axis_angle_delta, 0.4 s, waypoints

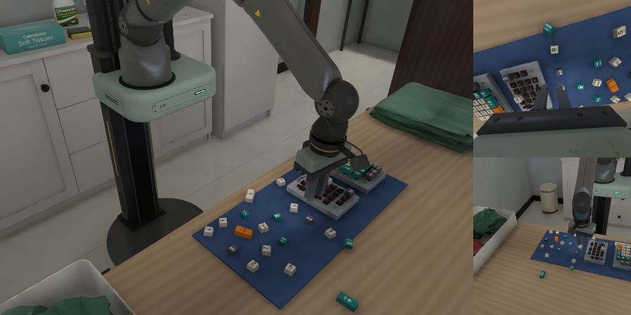R 655 0 68, -6 2 -100, -16 -99 -1, 18. Base. Camera 978 -571 596, -57 59 -57, 70 71 2

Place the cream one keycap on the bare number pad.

position: -3.7 -10.0 -2.1; rotation: 0.03 0.40 -0.92 10.7; gripper: 2.4
base: 0.0 0.1 0.0
